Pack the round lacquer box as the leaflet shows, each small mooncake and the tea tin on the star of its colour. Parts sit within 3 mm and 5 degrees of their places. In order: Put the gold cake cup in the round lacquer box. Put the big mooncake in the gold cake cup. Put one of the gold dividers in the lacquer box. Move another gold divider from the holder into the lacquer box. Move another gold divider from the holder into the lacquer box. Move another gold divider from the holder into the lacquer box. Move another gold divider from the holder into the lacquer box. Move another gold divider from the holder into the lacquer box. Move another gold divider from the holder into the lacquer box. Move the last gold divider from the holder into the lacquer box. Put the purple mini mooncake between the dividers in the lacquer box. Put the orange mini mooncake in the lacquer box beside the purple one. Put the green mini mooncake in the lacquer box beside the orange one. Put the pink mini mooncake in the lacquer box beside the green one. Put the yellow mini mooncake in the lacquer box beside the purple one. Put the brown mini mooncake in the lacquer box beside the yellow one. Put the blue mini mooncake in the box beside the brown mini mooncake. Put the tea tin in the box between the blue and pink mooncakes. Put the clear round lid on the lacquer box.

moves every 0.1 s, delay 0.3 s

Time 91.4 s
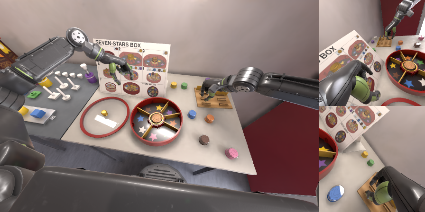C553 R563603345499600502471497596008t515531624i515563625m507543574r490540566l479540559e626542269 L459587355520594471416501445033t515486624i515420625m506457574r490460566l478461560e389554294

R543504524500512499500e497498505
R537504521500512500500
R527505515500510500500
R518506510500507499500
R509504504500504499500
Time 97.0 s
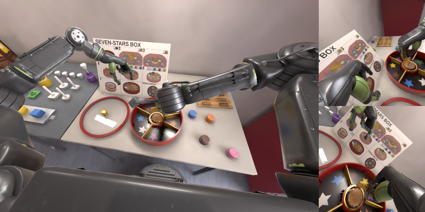C553 R499599323498600506488494599000t516536624i517551625m507545563r490542556l478542551e580536305 L459586354520594471416501445033t515486624i515420625m506457574r490460566l478461560e389554293

R476507488e473518503
R487506492501498500500e485520502
R495501497
Rt503510497i500498498
hold
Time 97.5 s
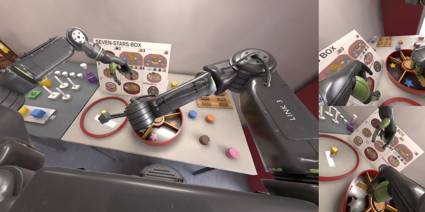C553 R479603314498600507483493598000t516536624i517551625m507545563r490542556l478542551e558541309 L460587354520594471416501445033t515486624i515420625m506457574r490460566l478461560e390554294

hold
hold
hold
R502499499
hold
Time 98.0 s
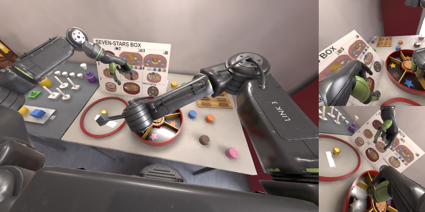C553 R479603314498600507482492598000t516536624i517551625m507545563r490542556l478542551e556544309 L460586354520594471416501445033t515486624i515420625m506457574r490460566l478461560e389554294

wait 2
R501499499499500500500
R500500498496499500500e505509501
R499501498496498500500e505514501
R500503498
R500504498e499513501
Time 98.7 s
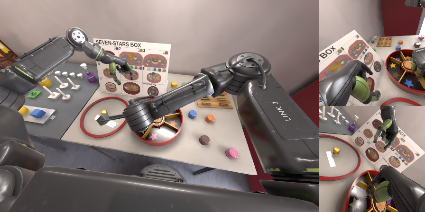C553 R479603314498600506482494598000t516536624i517551625m507545563r490542556l478542551e557544309 L460587354520594471416501445033t515486624i515420625m506457574r490460566l478461560e389554294

R500504498e499515500
R500505499e501516500
R500505499e498514499
R499504499e498513499
R500505498e498513499
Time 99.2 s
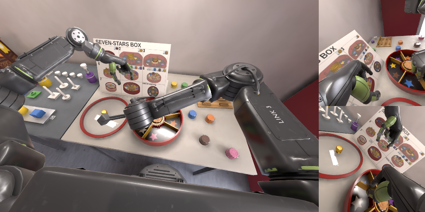C553 R478606313498600503481497598000t516536624i517551625m507545563r490542556l478542551e558550309 L460586354520594471416501445033t515486624i515420625m506457574r490460566l478461560e389554294

R500504498e499513499
R500503498e500512499
R501504499500500501500e500512498
R501504499e501513498
R501504499e500511498
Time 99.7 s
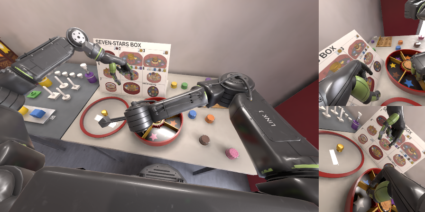C553 R478609313498600503481497598000t516537624i517551625m507545563r490542556l478542551e558558309 L460587354520594471416501445033t515486624i515420625m506457574r490460566l478461560e389554294

R501504499
R501504499
R501504498
R501504498
R500504499
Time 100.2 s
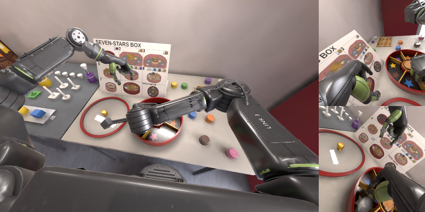C553 R478612314497600503481497598000t516537624i517551625m507545563r490542556l478542551e558564308 L460587354520594471416501445033t515486624i515420625m506457574r490460566l478461560e389554294

R500505499
R501504498
R501503498
hold
hold
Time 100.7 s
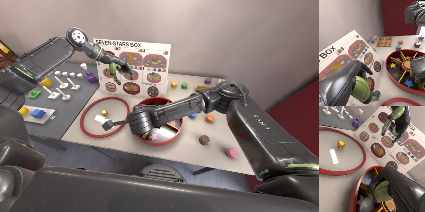C553 R478615313497600503481497598000t516537624i517551625m507545563r490542556l478542551e558565308 L460587354520594471416501445033t515486624i515420625m506457574r490460566l478461560e389554294

hold
R501498499t501505499i500498500
Rt500499500i500501500
Rt500498500i500502500
R501498499t500495500i499503501
R501495499t500492500i499510500m500500502r500499502l500499501
R501492500t500495500i499508500m500499505r500499504l501497503
